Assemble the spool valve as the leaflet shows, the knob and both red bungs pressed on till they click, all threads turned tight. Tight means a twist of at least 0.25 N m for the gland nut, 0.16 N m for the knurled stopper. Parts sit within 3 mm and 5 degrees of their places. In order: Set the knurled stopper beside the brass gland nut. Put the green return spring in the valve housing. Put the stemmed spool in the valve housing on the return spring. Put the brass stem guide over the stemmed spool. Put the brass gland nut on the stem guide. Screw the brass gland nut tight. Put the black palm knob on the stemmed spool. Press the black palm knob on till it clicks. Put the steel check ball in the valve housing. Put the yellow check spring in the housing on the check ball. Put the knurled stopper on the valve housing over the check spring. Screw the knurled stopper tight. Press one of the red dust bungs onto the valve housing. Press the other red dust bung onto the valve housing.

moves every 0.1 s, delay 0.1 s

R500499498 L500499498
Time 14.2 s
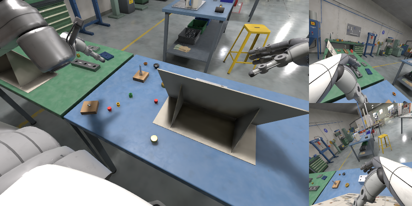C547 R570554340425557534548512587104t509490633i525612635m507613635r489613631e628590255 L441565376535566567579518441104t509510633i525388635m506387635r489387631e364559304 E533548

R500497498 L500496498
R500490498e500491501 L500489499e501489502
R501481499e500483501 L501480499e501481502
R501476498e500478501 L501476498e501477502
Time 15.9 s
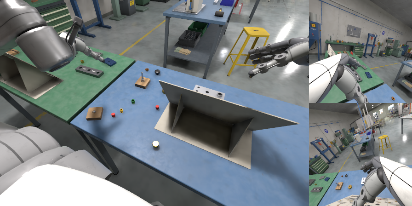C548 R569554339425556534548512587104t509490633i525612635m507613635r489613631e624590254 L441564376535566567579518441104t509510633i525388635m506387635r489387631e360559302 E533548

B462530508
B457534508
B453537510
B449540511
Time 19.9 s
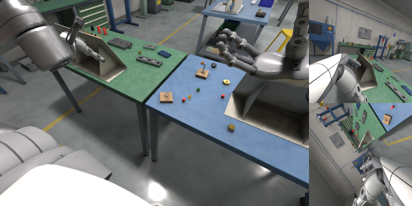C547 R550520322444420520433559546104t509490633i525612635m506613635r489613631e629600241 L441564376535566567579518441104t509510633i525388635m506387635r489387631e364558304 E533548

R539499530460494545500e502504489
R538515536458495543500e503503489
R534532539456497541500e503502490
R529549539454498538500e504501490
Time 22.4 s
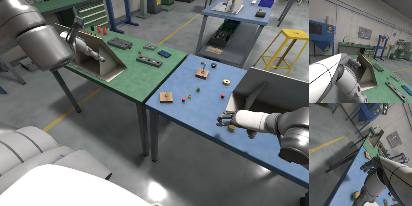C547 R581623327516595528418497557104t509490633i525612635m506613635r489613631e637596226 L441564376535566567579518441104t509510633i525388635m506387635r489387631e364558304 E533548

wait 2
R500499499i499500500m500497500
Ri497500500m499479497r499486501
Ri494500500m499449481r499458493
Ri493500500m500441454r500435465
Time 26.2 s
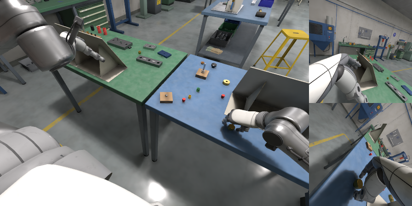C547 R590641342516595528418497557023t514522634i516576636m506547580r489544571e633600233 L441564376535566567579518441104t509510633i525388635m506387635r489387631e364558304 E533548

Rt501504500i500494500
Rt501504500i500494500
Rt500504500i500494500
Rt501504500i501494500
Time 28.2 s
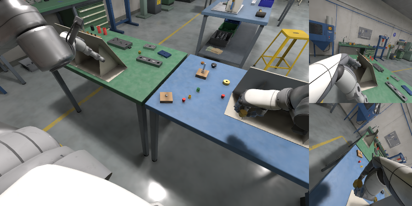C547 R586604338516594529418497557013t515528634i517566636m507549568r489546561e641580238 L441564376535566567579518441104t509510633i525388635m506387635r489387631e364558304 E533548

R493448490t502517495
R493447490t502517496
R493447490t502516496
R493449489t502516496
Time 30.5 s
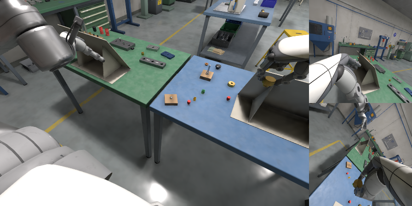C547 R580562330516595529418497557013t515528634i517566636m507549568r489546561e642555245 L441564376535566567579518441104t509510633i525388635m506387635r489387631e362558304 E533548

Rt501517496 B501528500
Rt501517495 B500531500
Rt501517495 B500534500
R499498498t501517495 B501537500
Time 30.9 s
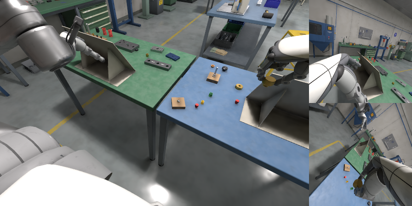C547 R580562330516595528418496557013t515528634i517566636m507549568r489546561e641555245 L441564376535566567579518441104t509510633i525388635m506387635r489387631e362558305 E533548

Rt501516496 B501539500
Rt501516496 B500542500
Rt501516496 B500544500
Rt501517496 B501547500
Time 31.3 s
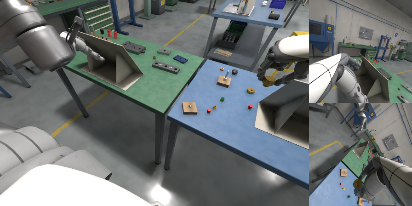C547 R580562330516595528418496557013t515528634i517566636m507549568r489546561e641555245 L441564376535566567579518441104t509510633i525388635m506387635r489387631e361558305 E533548

Rt501517496 B501549500
Rt501517496 B501551500
Rt501517496 B501553500
Rt501517496 B500556500
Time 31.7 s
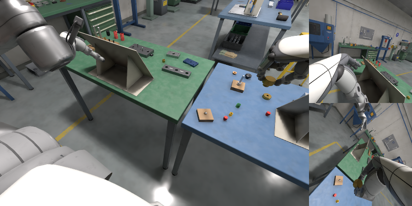C547 R580562330516595528418497557013t515528634i517566636m507549568r489546561e641555246 L441564376535566567579518441104t509510633i525388635m506387635r489387631e361558305 E533548

Rt501517496 B500557500
Rt501517496 B501559500
Rt501517495 B501561500
Rt501517495 B501562500
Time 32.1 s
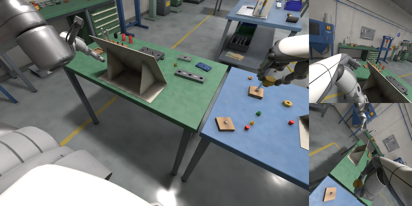C547 R580562330516595529418497557013t515528634i517566636m507549568r489546561e643555244 L441564376535566567579518441104t509510633i525388635m506387635r489387631e364558304 E533548

Rt501517495 B501563500
Rt501516496 B501565500
Rt501516496 B501567500
Rt501516496 B501568500
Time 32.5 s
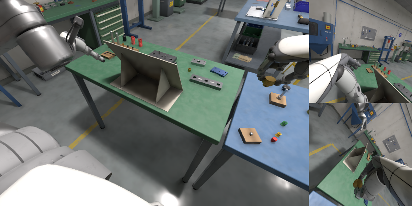C547 R580562330516595528418497557013t515528634i517566636m507549568r489546561e643555244 L441564376535566567579518441104t509510633i525388635m506387635r489387631e363558304 E533548

Rt501517496 B500569500
Rt501517496 B500569500
Rt501517496 B501570500
Rt501517496 B501570500
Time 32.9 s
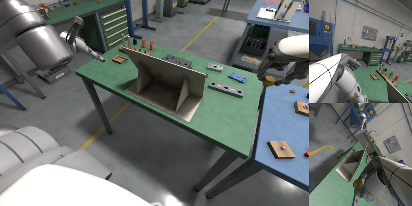C547 R580562330516595528418497557013t515528634i517566636m507549568r489546561e643555244 L441564376535566567579518441104t509510633i525388635m506387635r489387631e364558304 E533548

Rt501517496 B501571500
Rt501517496 B501572500
Rt501517495 B501572500
Rt501517495 B501572500
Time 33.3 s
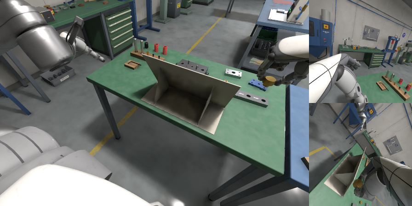C547 R580562330516595528418497557013t515528634i517566636m507549568r489546561e640555246 L441564376535566567579518441104t509510633i525388635m506387635r489387631e360558306 E533548

Rt501517495 B501571500
Rt501516496 B501571500
Rt501516496 B501571500
Rt501516496 B501571500
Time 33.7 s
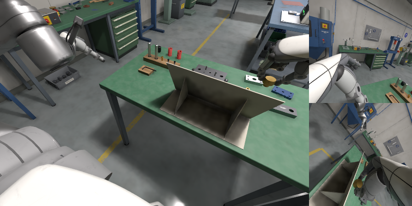C547 R580562330516595528418497557013t515528634i517566636m507549568r489546561e640555246 L441564376535566567579518441104t509510633i525388635m506387635r489387631e360558306 E533548

Rt501517496 B501570500
Rt501517496 B501569500
Rt501517496 B501568500
R501499498t501517496 B500567500
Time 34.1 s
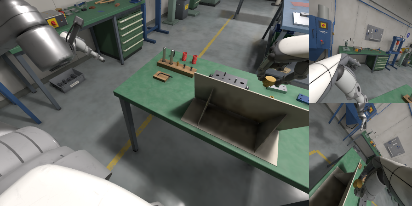C547 R580562330516595528418497557013t515528634i517566636m507549568r489546561e644555244 L441564376535566567579517441104t509510633i525388635m506387635r489387631e364558304 E533548

Rt501517496 B500567500
Rt501517496 B501565500
Rt501517495 B501563500
Rt501517495 B501562500
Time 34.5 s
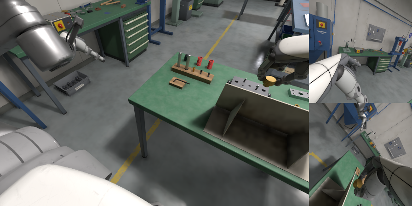C547 R580562330516595528418497557013t515528634i517566636m507549568r489546561e641555246 L441564376535566567579517441104t509510633i525388635m506387635r489387631e361558306 E533548

Rt501517495 B501561500
Rt501516496 B501559500
Rt501516496 B501557500
Rt501516496 B501555500
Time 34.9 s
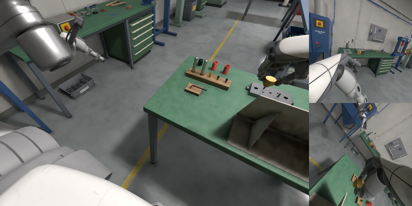C548 R580562330516595528418497557013t515528634i517566636m507549568r489546561e644555244 L441564376535566567579518441104t509510633i525388635m506387635r489387631e364558304 E533548

Rt501517496 B500553500
Rt501517496 B500551500
Rt501517496 B501548500
Rt501517496 B501546500
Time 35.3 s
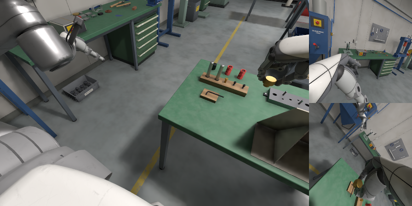C547 R580562330516595528418497557013t515528634i517566636m507549568r489546561e642555245 L441564376535566567579517441104t509510633i525388635m506387635r489387631e362558305 E533548

Rt501517496 B500544500
Rt501517496 B500542500
Rt501517495 B501539500
Rt501517495 B501536500
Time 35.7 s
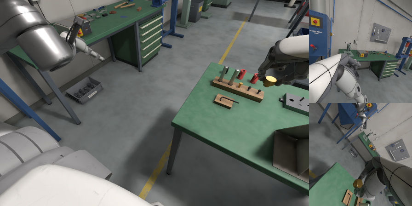C547 R580562330516595528418497557013t515528634i517566636m507549568r489546561e642555245 L441564376535566567579517441104t509510633i525388635m506387635r489387631e362558305 E533548

Rt501517495 B500534500
Rt501516496 B500531500
Rt501516496 B501528500
Rt501516496 B501525500
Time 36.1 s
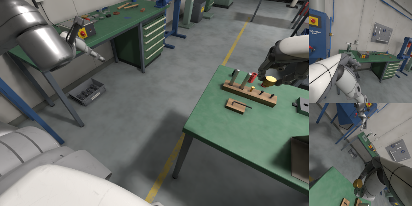C548 R580562330516595528418497557013t515528634i517566636m507549568r489546561e643555244 L441564376535566567579517441104t509510633i525388635m506387635r489387631e363558305 E533548

Rt501517496 B500522500
Rt501517496 B500519500
Rt501517496 B500516500
Rt501517496 B500513500
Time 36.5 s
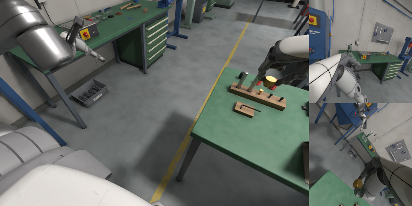C548 R580562330516595528418497557013t515528634i517566636m507549568r489546561e643555244 L441564376535566567579517441104t509510633i525388635m506387635r489387631e363558304 E533548

Rt501517496 B500510500
Rt501517496 B500507500
Rt501517495 B500504500
Rt501517495 B500502499
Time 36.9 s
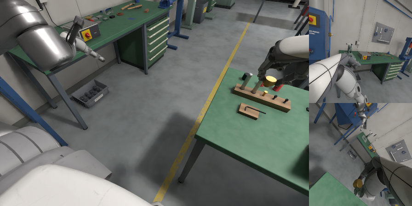C548 R581562330516595528418497557013t515528634i517566636m507549568r489546561e644555244 L441564376535566567579517441104t509510633i525388635m506387635r489387631e364558304 E533548

Rt501517495 B500504496
Rt501516496 B500509490
Rt501516496 B500514484
Rt501516496 B500519478
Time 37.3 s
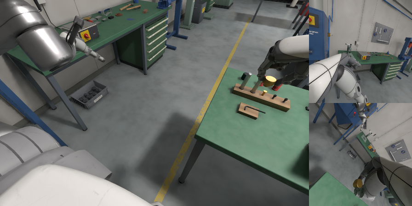C547 R580562330516595529418496557013t515528634i517566636m507549568r489546561e642555244 L441564376535566567579518441104t509510633i525388635m506387635r489387631e363558306 E533548

Rt501517496 B501524473
Rt501517496 B501529467
Rt501517496 B501534462
Rt501517496 B501539457
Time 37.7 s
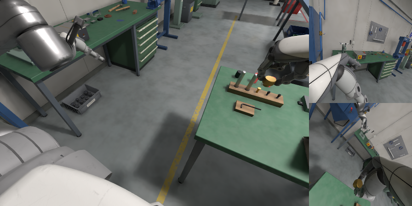C547 R580562330516595529418496557013t515528634i517566636m507549568r489546561e642555243 L441564376535566567579518441104t509510633i525388635m506387635r489387631e363558307 E533548

Rt501517496 B502543452
Rt501517496 B502547447
Rt501517495 B502550443
Rt501517495 B503553440
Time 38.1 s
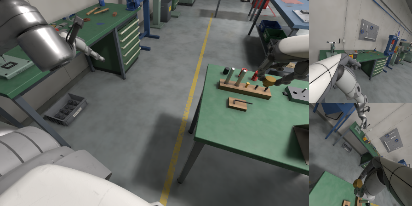C547 R580562330516595529418496557013t515528634i517566636m507549568r489546561e643555244 L441564376535566567579518441104t509510633i525388635m506387635r489387631e364558304 E533548

Rt501517495 B504557436
Rt500516496 B504560432
Rt500516496 B503563429
Rt500516496 B504564428
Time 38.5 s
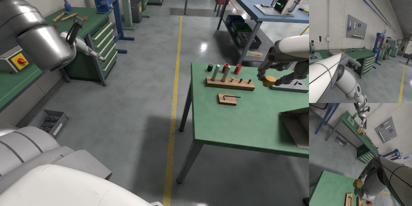C547 R580562330516595529418496557013t515528634i517566636m507549568r489546561e641555242 L441564377535566567579518441104t509510633i525388635m506387635r489387631e363558310 E533548

Rt500517496 B504566426
Rt500517496 B504567424
Rt500517496 B505568422
Rt500517496 B505569422
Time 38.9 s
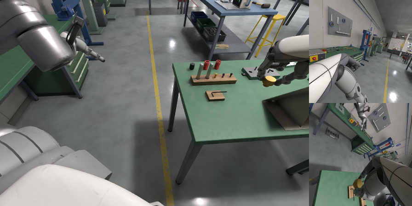C547 R580562331516595529418497557013t515528634i517566636m507549568r489546561e641555242 L441564377535566567579518441104t509510633i525388635m506387635r489387631e363558310 E533548

Rt500517495 B505569423
Rt500517495 B505569423
Rt500517495 B504568423
Rt500516496 B504567424
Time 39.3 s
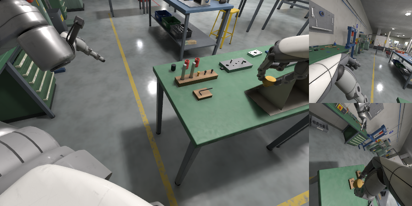C547 R580562330516595529418497557013t515528634i517566636m507549568r489546561e641555242 L441564377535566567579517441104t509510633i525388635m506387635r489387631e363558310 E533548

Rt500516496 B504565426
Rt500517496 B504564428
Rt500517496 B504562430
Rt500517496 B504559434
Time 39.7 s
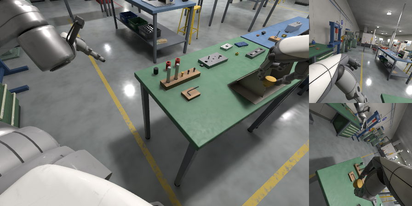C547 R581562330516595529418496557013t515528634i517566636m507549568r489546561e642555242 L441564376535566567579518441104t509510633i525388635m506387635r489387631e364558310 E533548

Rt500517496 B503555437
Rt500517495 B503553440
Rt500517495 B502549444
Rt500517495 B502545449
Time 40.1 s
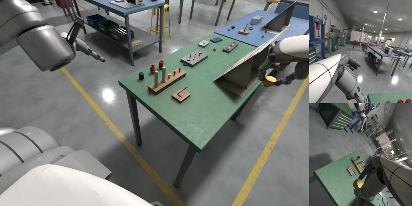C547 R581562330516595529418497557013t515528634i517566636m507549568r489546561e642555242 L441564376535566567579518441104t509510633i525388635m506387635r489387631e364558308 E533548

Rt500516496 B502541454
Rt500516496 B501537458
Rt500517496 B501533463
Rt500517496 B501528469
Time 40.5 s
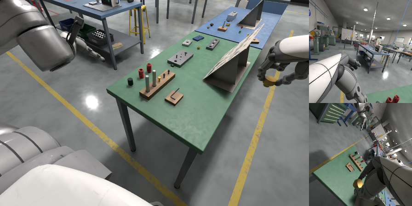C548 R581562330516595528418497557013t515528634i517566636m507549568r489546561e643555242 L441564376535566566579517441104t509510633i525388635m506387635r489387631e364558306 E533548

Rt500517496 B500523475
Rt500517496 B500518480
Rt500517495 B500512486
Rt500517495 B500507492
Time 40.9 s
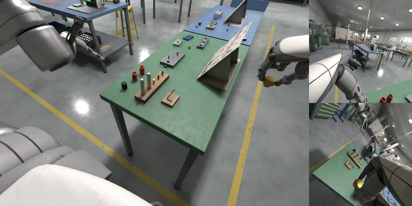C548 R581562330516595528418497557013t515528634i517566636m507549568r489546561e644555243 L442564376535566567579517441104t509510633i525388635m506387635r489387631e364558304 E533548

Rt500517495
Rt500516496 B500504499
Rt500516496 B500510500
Rt500517496 B500516500
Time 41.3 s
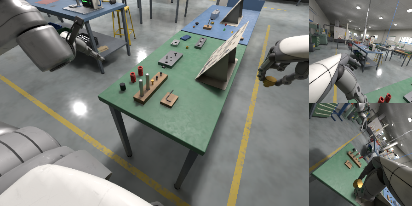C547 R580562330516595529418496557013t515528634i517566636m507549568r489546561e643555244 L441564376535566567579518441104t509510633i525388635m506387635r489387631e363558304 E533548

Rt500517496 B500522500
Rt500517496 B500528500
Rt500517496 B500534500
Rt500517495 B500538500
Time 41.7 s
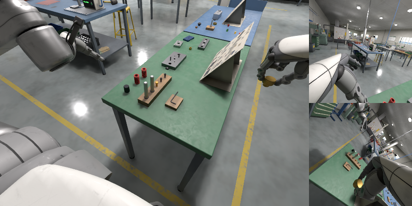C547 R580562330516595529418496557013t515528634i517566636m507549568r489546561e641555245 L441564376535566567579518441104t509510633i525388635m506387635r489387631e362558305 E533548

Rt500517495 B500543499
Rt500517495 B500549499
Rt500516496 B500553499
Rt500516496 B500556499
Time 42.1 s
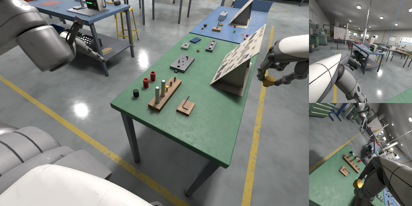C547 R580562330516595529418496557013t515528634i517566636m507549568r489546561e640555246 L441564376535566567579518441104t509510633i525388635m506387635r489387631e361558306 E533548

Rt500517496 B500560500
Rt500517496 B500562500
Rt500517496 B500564499
Rt500517496 B500566499
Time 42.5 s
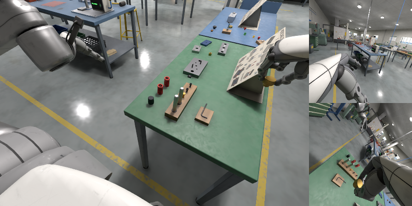C547 R580562330516595528418497557013t515528634i517566636m507549568r489546561e640555246 L441564376535566567579518441104t509510633i525388635m506387635r489387631e361558306 E533548

Rt500517495 B500567499
Rt500517495 B500568499
Rt500517495 B500568499
Rt500516496 B500567499
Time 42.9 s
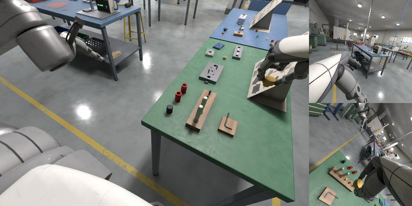C547 R580562330516595528418497557013t515528634i517566636m507549568r489546561e643555244 L441564376535566567579518441104t509510633i525388635m506387635r489387631e364558304 E533548

Rt500516496 B500566499
Rt500517496 B500564499
Rt500517496 B501562499
Rt500517496 B501559500
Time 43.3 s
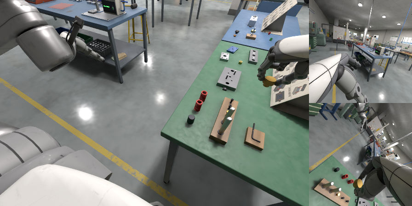C547 R580562330516595528418497557013t515528634i517566636m507549568r489546561e641555246 L441564376535566567579517441104t509510633i525388635m506387635r489387631e361558306 E533548

Rt500517495 B500555500
Rt500517495 B500552499
Rt500517495 B500548499
Rt500516496 B500543500
